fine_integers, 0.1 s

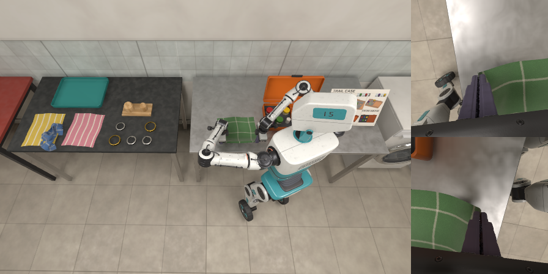R 295 61 65, 4 2 -100, -93 37 -3, 2. L 392 309 66, 2 -4 -100, 93 -37 3, 2. Base. Camera -272 708 1530, 45 -19 -87, -40 -92 -1
29474,6111,6491,-17428,25602,-128,202,39235,30925,6554,25634,17415,-37,205,0,0,0

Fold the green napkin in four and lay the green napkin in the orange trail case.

29669,5849,11492,-17753,25838,22,0,39348,30531,11555,26001,17666,-53,1,-12,0,2
